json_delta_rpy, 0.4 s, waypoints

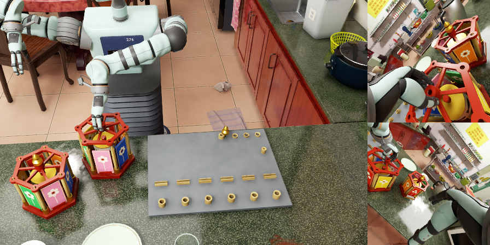R 386 -340 354, 0 0 -100, 100 0 0, 81, tips 13 -10 103, 18 89 104, 3 90 105. L 568 -70 201, -2 0 -100, -100 5 2, 23, tips 11 -22 105, 20 -57 104, 3 -58 103. Base. Camera 1476 159 1036, -73 6 -68, 8 100 0

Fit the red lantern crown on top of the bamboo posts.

{"right": {"position": {"x": 0.3, "y": 0.1, "z": -0.1}}, "left": {"position": {"x": 0.1, "y": -2.1, "z": -28.3}, "rotation": {"roll": -0.2, "pitch": 2.9, "yaw": 3.2}, "grip": 0.11, "thumb": {"thumb_x": 1.4, "thumb_y": -14.4, "thumb_z": -3.5}, "index": {"index_x": -0.8, "index_y": 6.0, "index_z": -1.6}, "middle": {"middle_x": 0.7, "middle_y": 7.1, "middle_z": -2.5}}, "base": {"forward": -0.1, "left": 0.0, "turn_left": 0.0}}
